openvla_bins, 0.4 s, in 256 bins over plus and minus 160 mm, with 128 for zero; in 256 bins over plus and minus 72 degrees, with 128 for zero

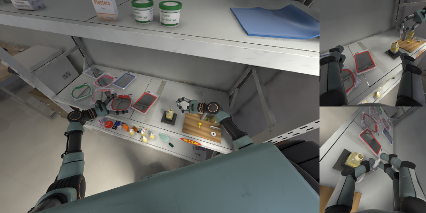R 135 -8 759, -72 -10 68, 0 -99 -14, 8, tips 0 -3 144, 12 25 147, -12 18 149. L -256 -19 696, 74 -36 57, 61 71 -35, 126, tips 0 75 145, 12 -74 147, -12 -74 147. Base. Camera 833, 0 -59 -81

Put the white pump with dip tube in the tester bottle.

96 103 107 119 106 166 0 128 128 128 128 128 128 128 128 128 128 128 128 128 128 128 255 128 128 128 128 128 128 128 128 128 128 128 128
